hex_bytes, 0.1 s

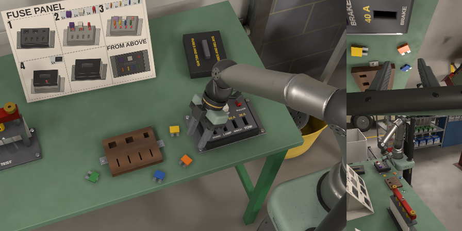R 90 1255 682, -31 87 -39, 53 -18 -83, 47. Camera 2161, 2 86 52, 100 -2 0

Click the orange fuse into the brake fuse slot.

7D77FE8667D981569B933
